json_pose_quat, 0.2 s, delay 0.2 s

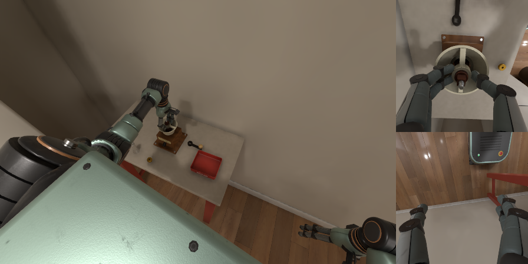R 365 -312 169, 0 0 -100, 0 100 0, 126, tips 0 -75 146, 12 74 147, -12 74 147. L 505 469 158, 0 0 -100, -99 -11 0, 29, tips 0 24 145, 12 -22 146, -12 -22 146. Base. Head 32 54. Camera 116 39 848, 50 31 -81, 52 -85 0
{"right": {"position": [0.365, -0.312, 0.169], "rotation": [0.001, 0.000, -1.000, 0.000], "gripper": 0.126, "thumb": [0.000, -0.075, 0.146], "index": [0.012, 0.074, 0.147], "middle": [-0.012, 0.074, 0.147]}, "left": {"position": [0.505, 0.469, 0.158], "rotation": [0.000, 0.745, -0.667, 0.001], "gripper": 0.029, "thumb": [0.000, 0.024, 0.145], "index": [0.012, -0.022, 0.146], "middle": [-0.012, -0.022, 0.146]}, "base": [0.000, 0.000, 0.000], "head": [0.550, 0.940]}

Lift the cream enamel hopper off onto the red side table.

{"right": {"rotation": [0.000, 0.000, -1.000, 0.000]}, "left": {"position": [0.505, 0.470, 0.177], "gripper": 0.012, "thumb": [0.000, 0.002, 0.137], "index": [0.012, -0.006, 0.141], "middle": [-0.012, -0.006, 0.141]}, "head": [0.549, 0.940]}
